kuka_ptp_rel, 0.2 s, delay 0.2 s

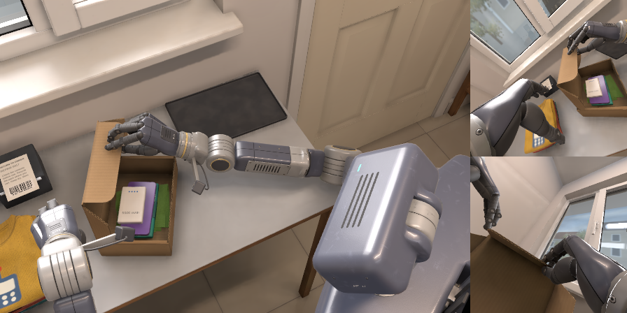R joints 40 46 -72 90 49 10 -5, 632 -33 233, 78 56 -26, 21 15 97, 0, tips 15 38 124, 24 52 126, 4 52 124, -10 41 57, -22 41 51. L joints 38 68 -38 102 57 -93 9, 540 172 242, 19 -10 -98, -87 44 -21, 96, tips 15 10 124, 21 -103 125, 4 -104 125, -13 -105 122, -28 -102 103. Torso joints 469. Base. Camera 42 340 1142, 33 -46 -83, -81 -58 0

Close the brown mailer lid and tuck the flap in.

R: PTP_REL {A1 0.80, A2 -0.53, A3 -0.17, A4 0.83, A5 -0.08, A6 -2.14, A7 -0.23}
R: GRIP(12.5)
R: SET_thumb({thumb_x 0.6, thumb_y -3.4, thumb_z 1.3})
R: SET_index({index_x 0.0, index_y 8.9, index_z 0.5})
R: SET_middle({middle_x -0.3, middle_y 5.0, middle_z 1.0})
R: SET_ring({ring_x 0.6, ring_y -0.6, ring_z 2.8})
R: SET_little({little_x -0.3, little_y 0.1, little_z 1.9})
